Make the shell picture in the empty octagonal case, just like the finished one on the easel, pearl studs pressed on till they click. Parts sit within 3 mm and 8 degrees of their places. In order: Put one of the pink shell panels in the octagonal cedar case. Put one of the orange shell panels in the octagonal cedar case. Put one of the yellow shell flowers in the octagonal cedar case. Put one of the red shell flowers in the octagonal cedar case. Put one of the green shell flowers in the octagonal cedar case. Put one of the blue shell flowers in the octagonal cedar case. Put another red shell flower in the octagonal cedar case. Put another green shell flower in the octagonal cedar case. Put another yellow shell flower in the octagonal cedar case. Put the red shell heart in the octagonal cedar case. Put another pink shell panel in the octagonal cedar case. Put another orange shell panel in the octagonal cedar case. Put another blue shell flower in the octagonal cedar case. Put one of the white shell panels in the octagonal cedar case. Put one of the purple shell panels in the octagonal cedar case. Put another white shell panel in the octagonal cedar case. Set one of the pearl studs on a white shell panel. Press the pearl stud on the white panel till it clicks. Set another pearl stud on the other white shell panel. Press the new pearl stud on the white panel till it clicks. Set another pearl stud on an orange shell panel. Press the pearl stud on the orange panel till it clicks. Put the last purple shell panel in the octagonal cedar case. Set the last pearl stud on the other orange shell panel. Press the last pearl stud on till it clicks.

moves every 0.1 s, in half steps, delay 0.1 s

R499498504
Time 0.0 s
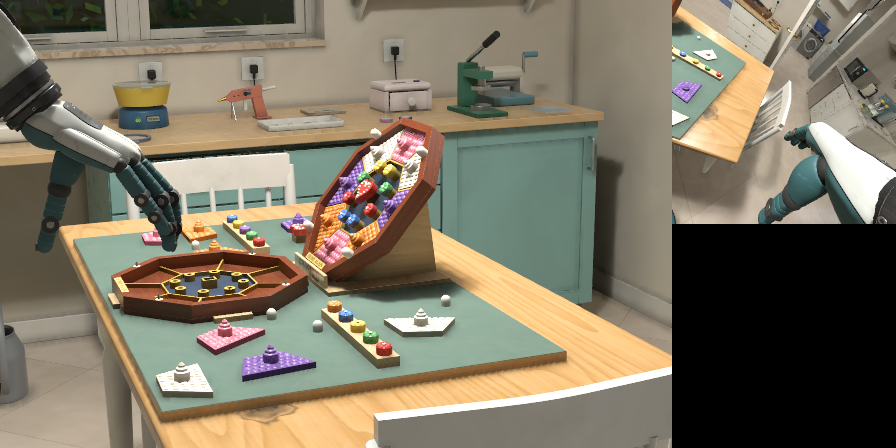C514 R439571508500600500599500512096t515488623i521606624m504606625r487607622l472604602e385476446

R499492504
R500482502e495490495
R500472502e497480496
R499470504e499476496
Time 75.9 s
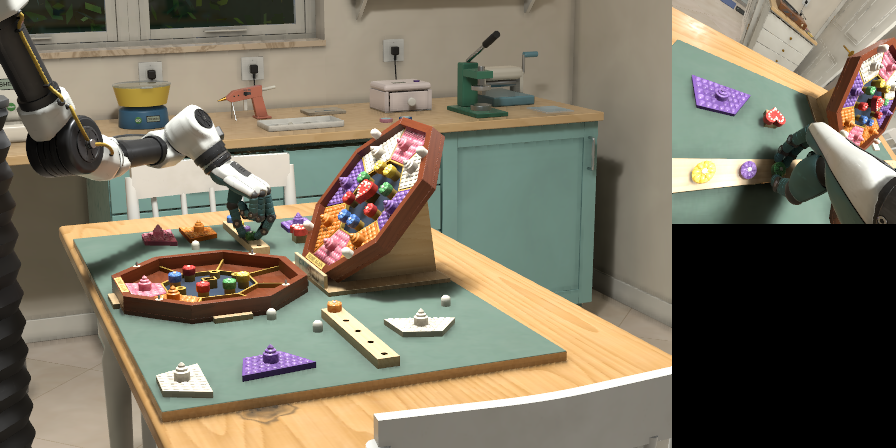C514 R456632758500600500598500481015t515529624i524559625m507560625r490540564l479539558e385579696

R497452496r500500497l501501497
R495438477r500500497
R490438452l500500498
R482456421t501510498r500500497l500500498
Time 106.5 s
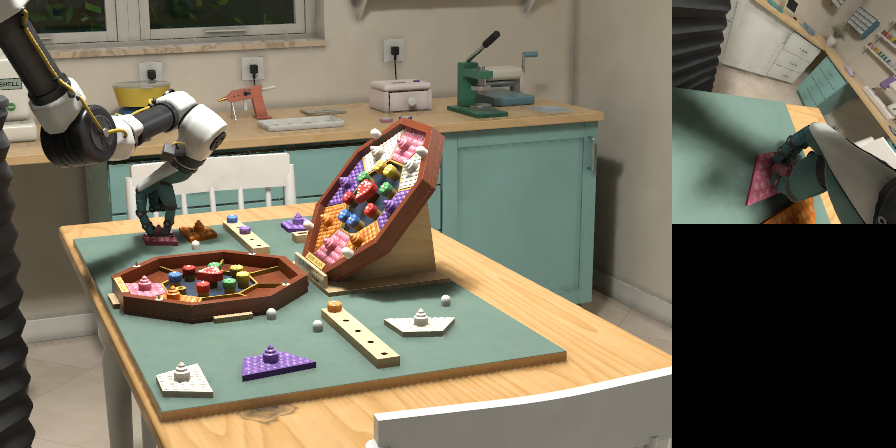C514 R410633773500600500408500540014t515530625i524558626m506561626r490540566l478539560e390576701

R501434496i499492497m500494497r500500497l501500497
R513428478t502514496r500500497
R528440455r500500497l500500498
R547462432r500500497l500500498
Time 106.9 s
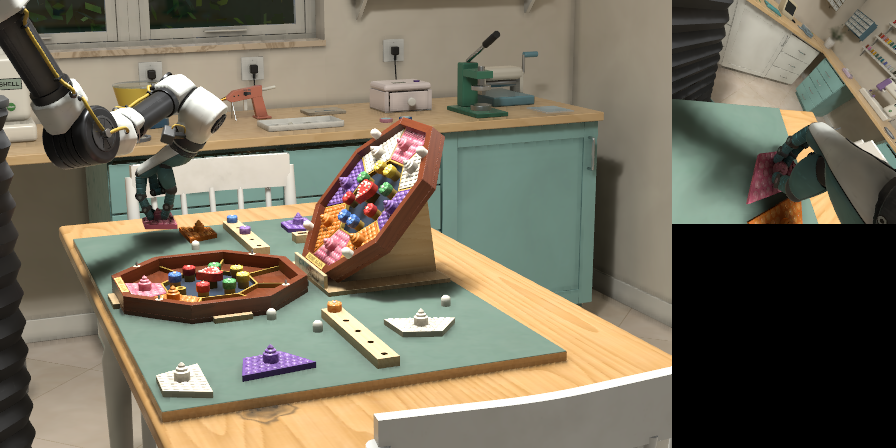C514 R411622770500600500408500540012t515532624i525557626m506561625r490540562l479539556e395576695

R560480415498498502500
R567492406r500501497l500501498
R567496404500498500500
R567498406500498500500
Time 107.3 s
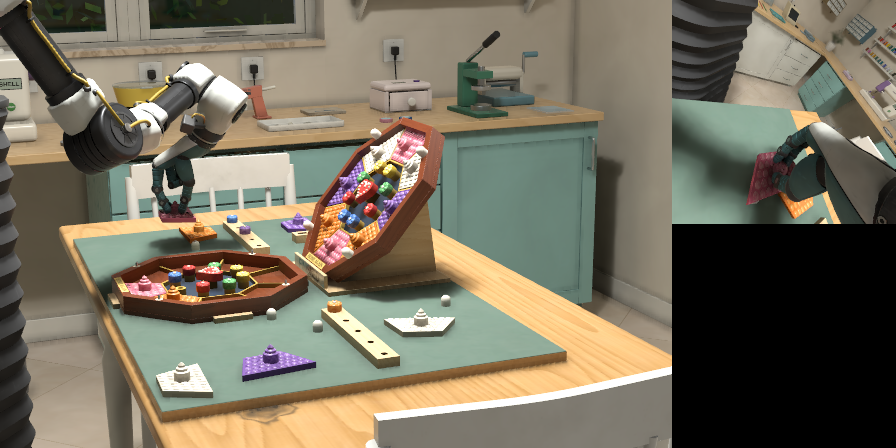C514 R422618755500600500408500539012t515532624i525557626m506561625r490540559l479540554e405574682

R567496406500496500500r500501498l500501498
R567496406
R567498406500498500500
R567498406500498500500r499501499l500501499
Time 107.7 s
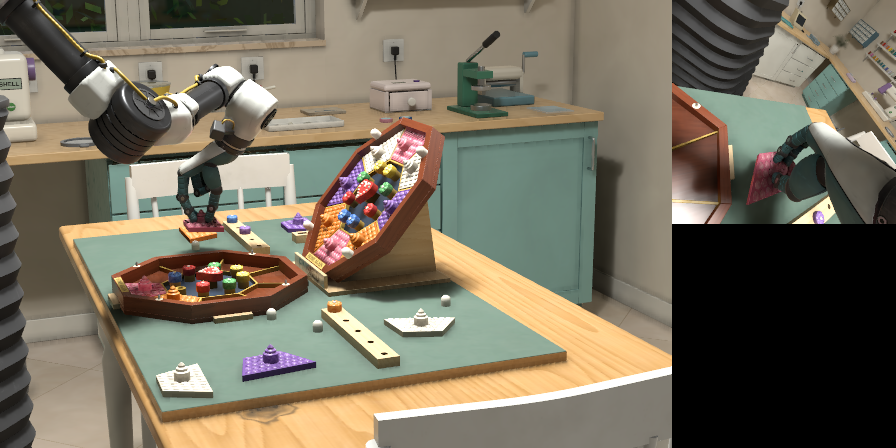C514 R437618736500600500407500537012t515532624i525557626m506561625r490541557l478541552e419564663

R569496406
R569496406500498500500
R569498404
R567498406498496500500
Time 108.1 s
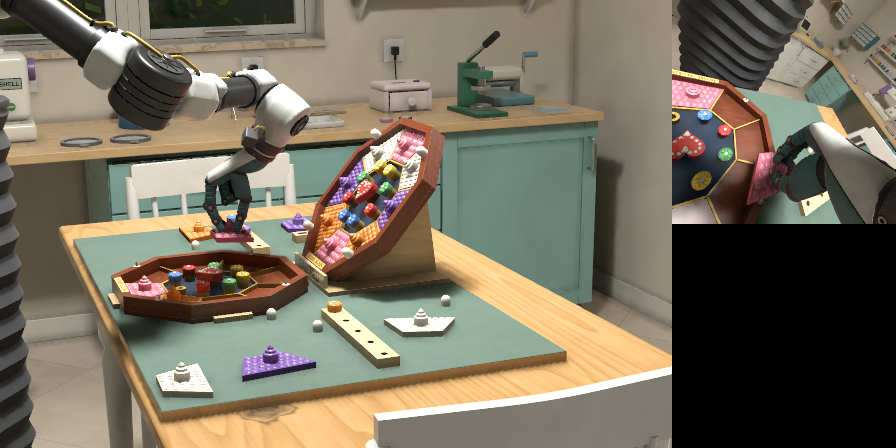C514 R451619716500600500407500536012t515532624i525557626m506561625r490542556l478542551e429549650

R565500408
R555512423
R542524439
R520526468500498500500
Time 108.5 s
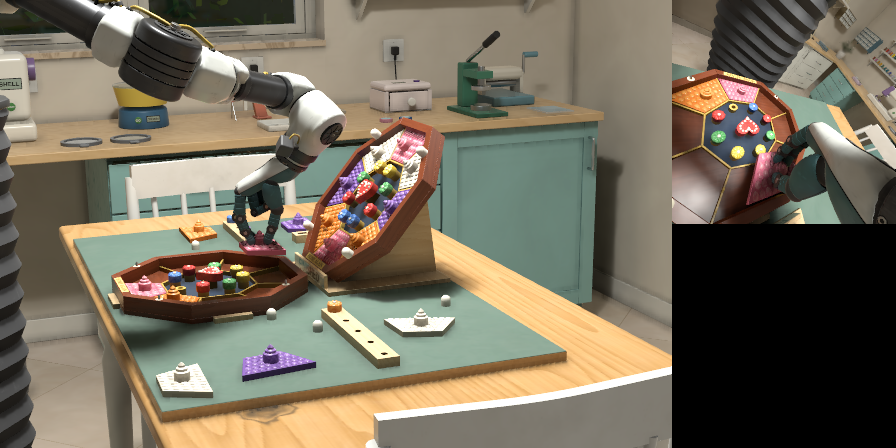C514 R465620698500600500406500535012t515532624i525557626m506561625r490542556l478542551e433540646

R504520488
R496508501
R496500501
hold
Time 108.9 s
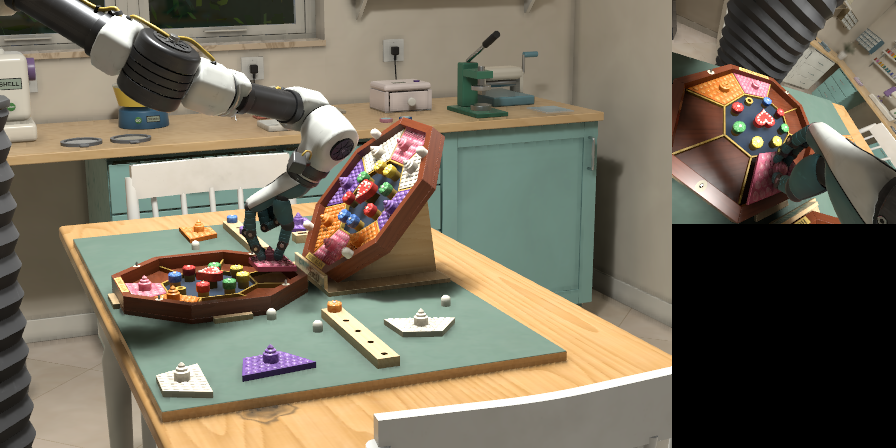C514 R467625693500600500406499534012t515532624i525557626m506561625r490542556l478542551e431544649

hold
R498498500
R498502498
R498506498
R498506500
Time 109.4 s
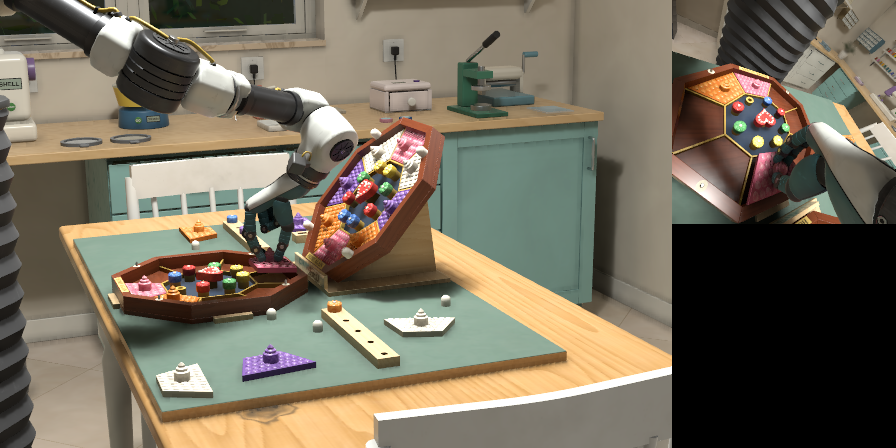C514 R468625693500600500406500534012t515532624i525557626m506561625r490542556l478542551e431545649

R496506501
R496508499
R496510499
R498508502t503514496i497492497m500493497r500501500
